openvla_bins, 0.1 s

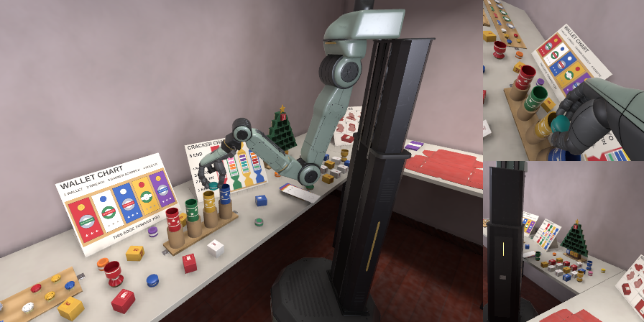R -116 93 1025, 3 91 41, -97 -8 24, 30, tips 19 29 149, 31 77 150, 8 79 149, -14 52 67. Base. Camera 727, -2 -91 -42

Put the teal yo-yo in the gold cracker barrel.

125 131 131 128 129 128 34 128 128 128 128 128 128 128 128 128 128 128 128 128 128 128
